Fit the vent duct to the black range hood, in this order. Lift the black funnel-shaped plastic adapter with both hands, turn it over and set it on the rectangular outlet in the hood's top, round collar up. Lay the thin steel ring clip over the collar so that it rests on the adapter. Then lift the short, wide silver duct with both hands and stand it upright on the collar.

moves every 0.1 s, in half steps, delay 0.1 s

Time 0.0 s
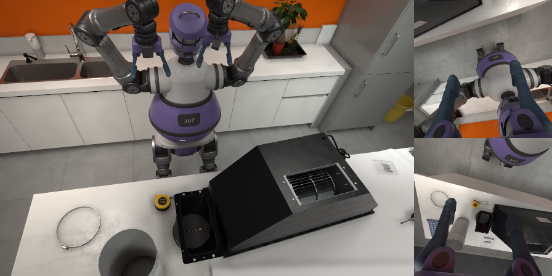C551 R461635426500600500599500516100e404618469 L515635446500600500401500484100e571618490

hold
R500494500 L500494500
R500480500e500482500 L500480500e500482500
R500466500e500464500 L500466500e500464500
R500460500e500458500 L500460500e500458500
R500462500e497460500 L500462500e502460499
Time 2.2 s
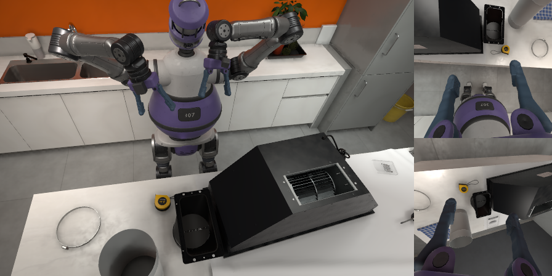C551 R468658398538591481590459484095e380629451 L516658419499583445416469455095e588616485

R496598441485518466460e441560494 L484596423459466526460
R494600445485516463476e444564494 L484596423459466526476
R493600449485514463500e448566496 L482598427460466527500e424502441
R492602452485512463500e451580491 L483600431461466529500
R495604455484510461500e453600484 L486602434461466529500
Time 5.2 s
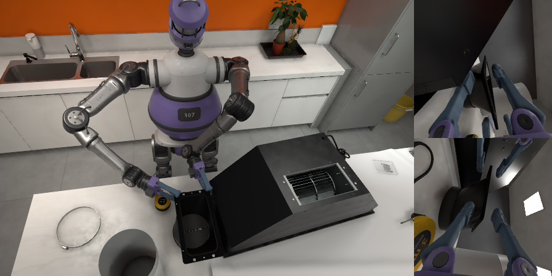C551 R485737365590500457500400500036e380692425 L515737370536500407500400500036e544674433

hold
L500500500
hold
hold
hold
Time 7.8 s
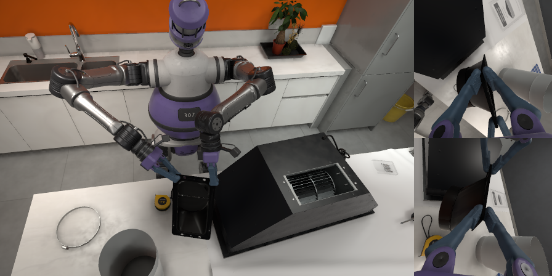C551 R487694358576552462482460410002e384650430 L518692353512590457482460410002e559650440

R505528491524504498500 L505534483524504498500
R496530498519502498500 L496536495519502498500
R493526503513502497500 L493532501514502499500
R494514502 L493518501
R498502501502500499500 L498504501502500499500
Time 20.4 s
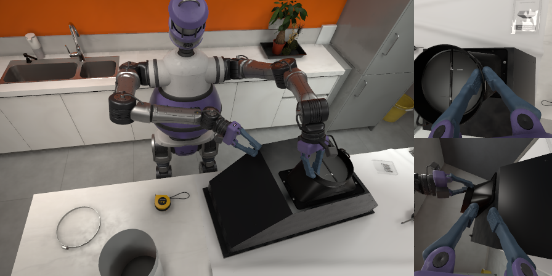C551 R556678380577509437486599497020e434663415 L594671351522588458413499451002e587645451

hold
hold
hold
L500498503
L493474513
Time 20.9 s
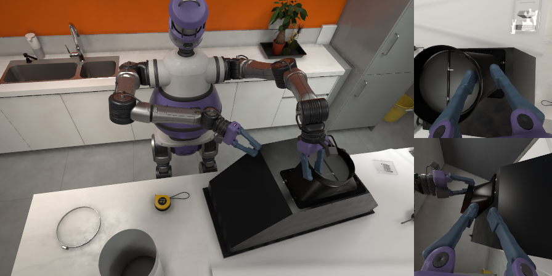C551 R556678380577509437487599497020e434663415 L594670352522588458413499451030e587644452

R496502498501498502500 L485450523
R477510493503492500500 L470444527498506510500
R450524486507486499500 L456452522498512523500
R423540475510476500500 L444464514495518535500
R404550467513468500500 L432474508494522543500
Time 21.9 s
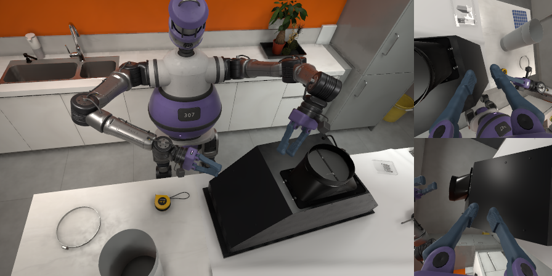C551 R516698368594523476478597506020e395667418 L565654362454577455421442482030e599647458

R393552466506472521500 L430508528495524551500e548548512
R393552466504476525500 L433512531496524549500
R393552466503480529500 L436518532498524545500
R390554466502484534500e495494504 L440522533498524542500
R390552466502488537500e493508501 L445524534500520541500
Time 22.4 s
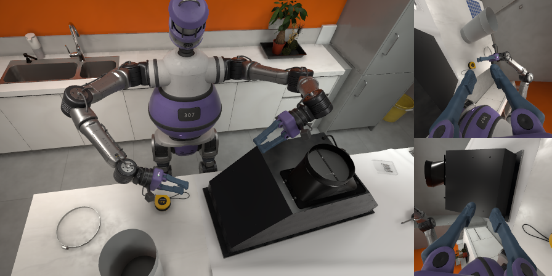C551 R485713358589546497454589502030e391664421 L546658371417546468452413499030e610662460

R389552464500494541500e491510502 L454524535502518537500
R387552465500498544500e493510501 L456524535501516533500
R387552465501504546500e497508497 L462524533501514530500
R386554467502508547500e499508498 L470522530503512526500
R387552468503510549500e503508497 L476518527502510522500
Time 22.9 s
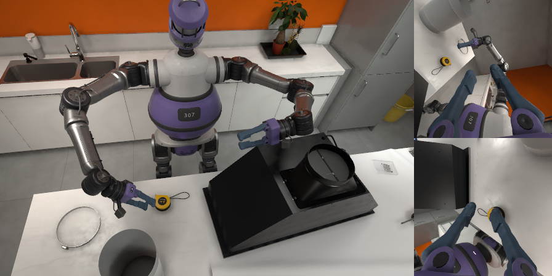C551 R453727348563578498422563503030e388667422 L535664380404519481480402502030e615677462

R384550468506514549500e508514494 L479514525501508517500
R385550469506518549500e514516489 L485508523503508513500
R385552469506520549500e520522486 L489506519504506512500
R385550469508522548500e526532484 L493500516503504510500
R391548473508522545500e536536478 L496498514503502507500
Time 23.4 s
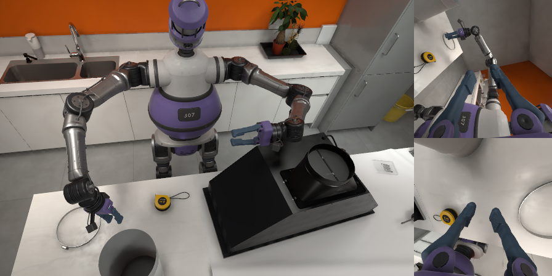C551 R420741340522598497405522522030e392673419 L531666386401506487494400501030e617684464

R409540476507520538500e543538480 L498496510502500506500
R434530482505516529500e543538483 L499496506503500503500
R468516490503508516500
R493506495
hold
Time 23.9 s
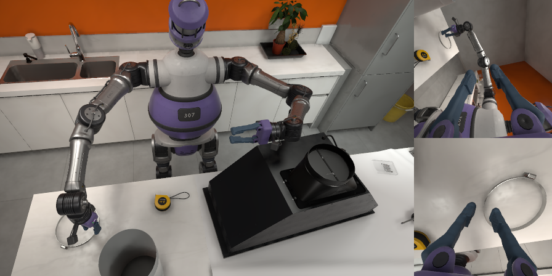C551 R404748336500600501406500533030e400680415 L531665387401504487496400499030e618684465

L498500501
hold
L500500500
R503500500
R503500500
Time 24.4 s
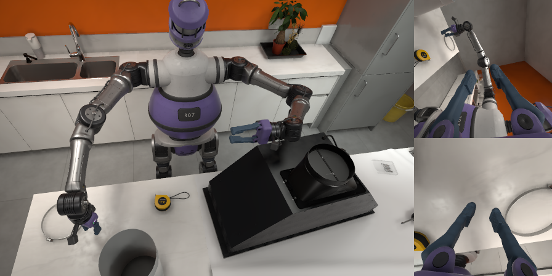C551 R405748336500600500406500533030e400680415 L530665387401504487496400499030e618684465

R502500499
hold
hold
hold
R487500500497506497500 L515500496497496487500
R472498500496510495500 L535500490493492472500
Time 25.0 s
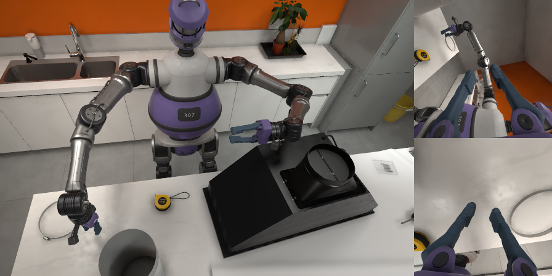C551 R405748336500600500406500534030e399680415 L531665387401505487495400499030e618683465

R464496500498512494500 L556494486490490459500
R464496500498514494500 L570488482487488449500
R466498502497514497500 L581482476484488446500e496428511
R471496503499510498500 L581480476483488444500e491430508
R475496504499508498500 L579480477483488444500e487436506
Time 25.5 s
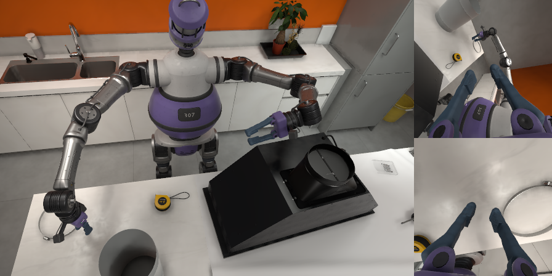C551 R395747336504600497411505545030e394680417 L549662382414543474453412508030e618666468

R475500504500508500500 L581482476484488446500e483442504
R478500505501508502500 L581484476486488444500e480446501
R479502506501506502500 L581486473488488443500e477448500
R478504508503504503500 L578488473488488443500
R476506509503504503500 L577492474488486443500
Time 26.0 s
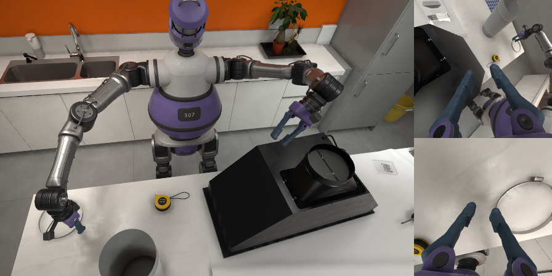C551 R389747338504600497414505551030e391680418 L572658375450576458414449510030e613652468

R479506509503504503500 L575496472488484443500
R479506509503504503500 L570498472492484445500
R482508507503502503500 L556500478494486454500
R484508505503502503500 L539502481495490465500
R493504503 L521502488498494481500
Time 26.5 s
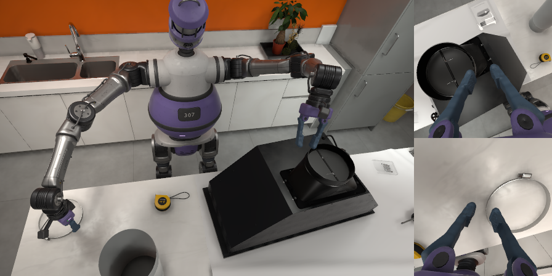C551 R383749340501600499415501553030e390681419 L590656369496585447400496500030e608645468

hold
hold
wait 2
R500500500
L500502500
hold
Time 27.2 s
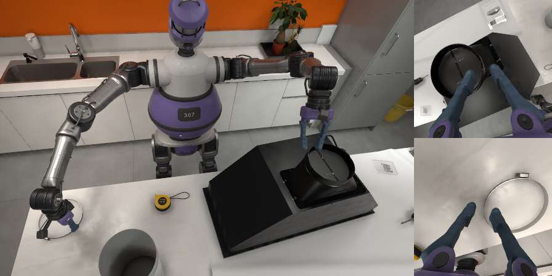C551 R383749340500600500416500554030e390681419 L592656368502585447400501498030e607644468

hold
hold
R500516500 L500516490
R500532500500502500500 L501532479
R499538498 L501538473500498500500
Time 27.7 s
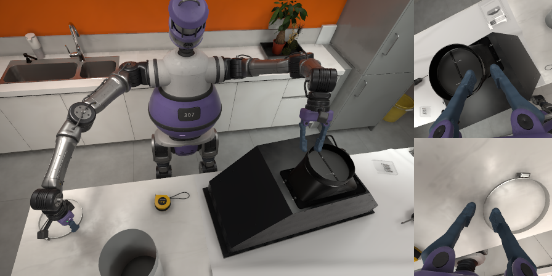C551 R383752340500600500416500554030e390683419 L592660366501585447400501498030e607646466

R499536498500502500500 L500536474
R499532498 L499530480
R500526500500502500500 L502526483
R500520500 L503520487500498500500
R499514498 L501514492
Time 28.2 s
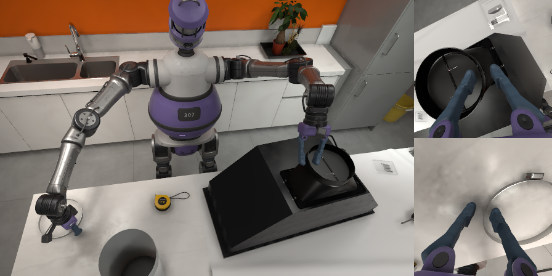C551 R383760340500600500417500556030e393688418 L592668360502585447400500497030e607649463

R500508500 L499508496
hold
R500502500 L500500500
R500502500500500500470 L500500500500500500470
hold
hold
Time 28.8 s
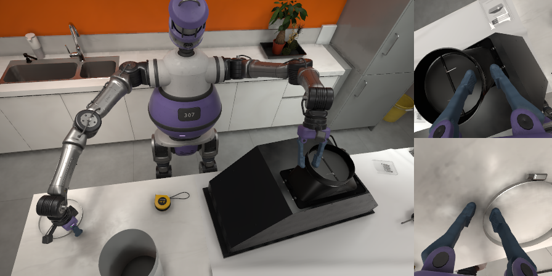C551 R383761340500600500417500555024e393689418 L592669360502585447400500496025e606650463

hold
hold
hold
hold
L499498498
L496498498
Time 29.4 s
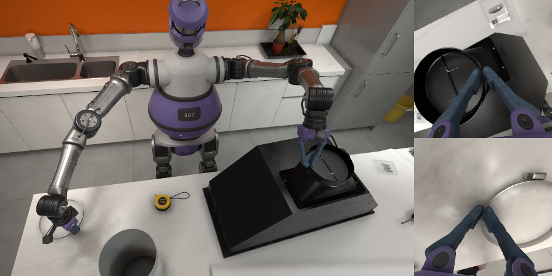C551 R383762340500600500417500555001e393689418 L592669360502585447400500496003e606650463

L493500498500498500500
L493500498500498500518
hold
hold
hold
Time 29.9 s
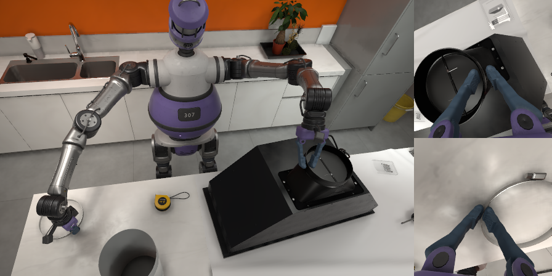C551 R382761340500600500417500556001e393689418 L591669359503585447400500495024e606649462

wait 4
L503498500
hold
hold
hold
R500492500 L499490508
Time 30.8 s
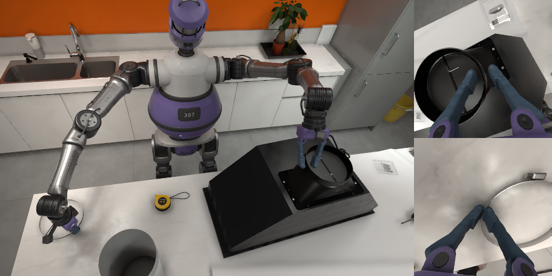C551 R383761340500600500417500555001e393689418 L591669359503585447400500495024e606649462

R500484500 L499478514e499484511
R500474500 L499466521
R501468502500498500500 L497458525
R515462503500492500500 L488460523501502507500
R537458504502484499500 L473466517500506516500
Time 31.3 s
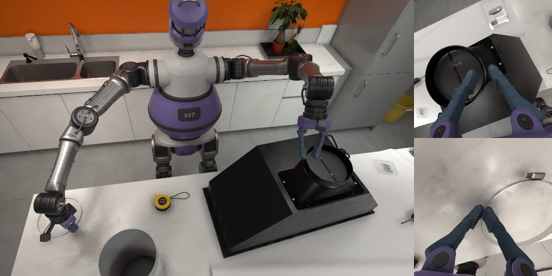C551 R384754340500600500415501553001e390684419 L590660365501585447400498496024e606645466

R565450507503470500500 L456478510499508527500
R586442510503458500500 L443486505499510537500
R595438516502454499500 L438494503500512541500
R596440517502454499500 L441496504500510541500
R596440520502456499500 L444500507500510541500
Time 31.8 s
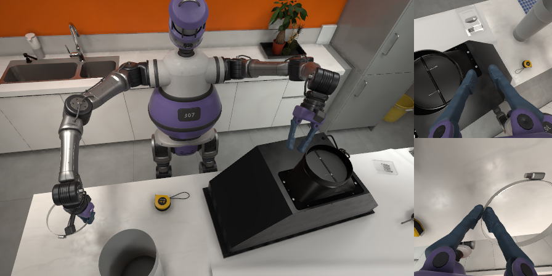C551 R407739343500600501402500518001e389671420 L575656367469579448406466505024e608649465

R596440523503456497500e520456502 L445502508499510540506
R594438527503454497500e521458501 L449506510502510537500
R594438530502454499500 L453510512503510539500
R593440533502454499500 L456514512505508537500
R593440535500454497500 L459514513503508536500
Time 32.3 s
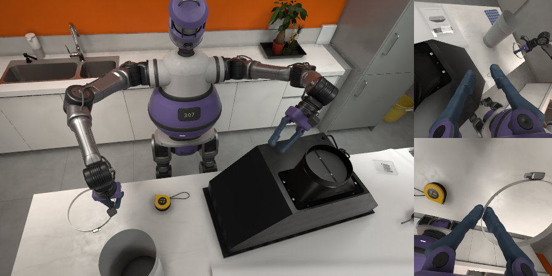C551 R433722351501600503403501474001e395660420 L561658369438563453425434511030e613659465

R593440535500454497500 L462516513505508535500
R590440538500456497500 L463518515505508535500
R590440538499456498500 L467518516506506533500e518536509
R590442541499454498500 L471520518508506532500e517538512
R588440545499454498500 L474520519507506531500e515540509
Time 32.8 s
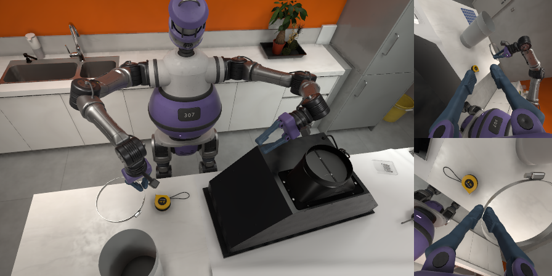C551 R458705362501600502424502435001e404652421 L551663374418541460451414511030e618669467

R588440545499454498500 L475520517505506529500e512542506
R586442546499456498500 L480520516507506528500e511536507
R587444548499456498500 L481520518507506528500
R586442549499454498500e553470508 L484518518507504525500
R584444550497454497500e556470509 L488512517508504522500
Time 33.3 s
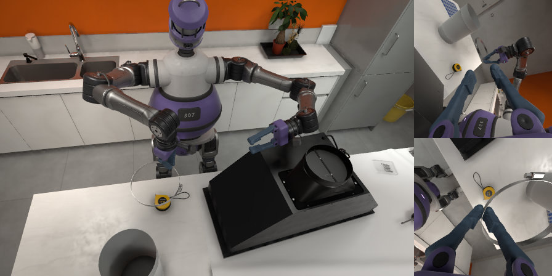C551 R482689375502600501459502409001e417644422 L545668378408521466476403507030e621680470

R584444553496454498500e557474513 L488510517508504522500
R581446553496456498500e558476515 L490508516506504521500
R572450547496462498500 L494502512505502516500
R560460542497468500500 L496498511506502513500
R545470533497474500500 L496496508503502510500
